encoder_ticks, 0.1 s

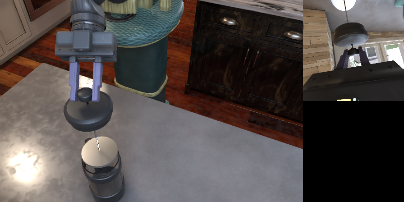R joints -16 25 15 100 -74 8 -109, 648 285 1303, 73 33 -60, -42 91 0, 30. Torso joints 831. Camera 922 560 1658, -63 -31 -71, -43 90 -1
1872,2330,2219,3185,1206,2137,812,30,831

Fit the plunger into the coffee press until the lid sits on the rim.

1906,2338,2259,3176,1232,2135,765,0,831
